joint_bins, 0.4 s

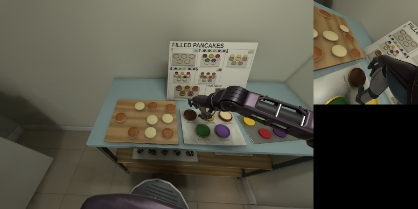R joints 82 48 -91 118 62 -54 33, 474 -61 72, 0 0 -100, 72 69 0, 32, tips 13 9 92, 13 70 91, 5 36 62, -9 34 55, -18 33 50. Torso joints 642. Base. Camera 124 19 508, 61 18 -77, 28 -96 0

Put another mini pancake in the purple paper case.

122 84 123 119 126 133 115 101 128 128 128 128 128 128 128 128 128 128 128 128 128 128 128 128 128 128 128
